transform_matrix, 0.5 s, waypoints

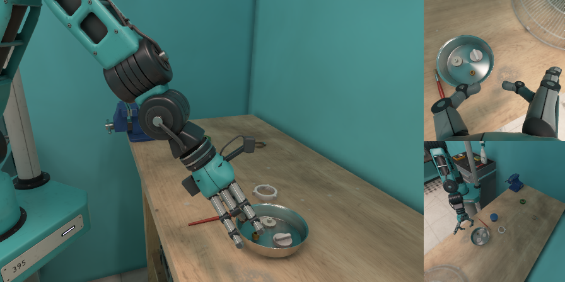R 531 165 113, 60 17 -78, 42 -90 13, 31, tips 0 -28 107, 19 83 111, 0 18 109, -19 83 111. Camera 654 -275 432, -37 85 -37, 91 41 3
matrix: 0.680 0.420 0.601 0.531 0.404 -0.899 0.171 0.165 0.612 0.126 -0.781 0.113; gripper: 0.031; thumb: 0.000 -0.028 0.107; index: 0.019 0.083 0.111; middle: 0.000 0.018 0.109; ring: -0.019 0.083 0.111

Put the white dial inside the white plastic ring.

matrix: 0.709 0.474 0.522 0.581 0.454 -0.873 0.177 0.238 0.539 0.112 -0.835 0.063; gripper: 0.020; thumb: 0.000 -0.019 0.107; index: 0.019 0.086 0.108; middle: 0.000 0.014 0.109; ring: -0.019 0.086 0.108
